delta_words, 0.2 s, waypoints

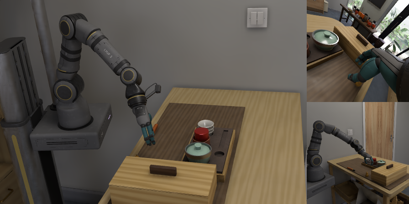R -60 658 1129, 24 97 -1, -1 0 -100, 42, tips 13 12 104, 17 67 105, 4 66 105. Base. Camera 767, -4 42 91, 100 8 0

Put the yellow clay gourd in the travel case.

R left 51 down 18 near 9 cw 2 tipright 1 open 1t500500500i500500500m500500500 B500500500
